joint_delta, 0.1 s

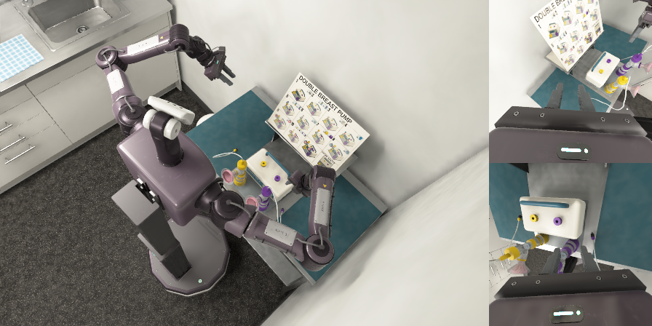R joints 84 75 -93 109 -70 11 -59, 431 -286 238, 2 33 -94, 6 -94 -33, 39. L joints 82 72 -60 114 -67 14 -105, 523 188 456, 41 -56 -72, -87 -48 -12, 29. Torso joints 925. Base. Camera -166 -436 1553, 36 26 -90, 69 -72 7

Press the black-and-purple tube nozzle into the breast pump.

R501496501504499497507500 L497507500498503505494500 B498488461
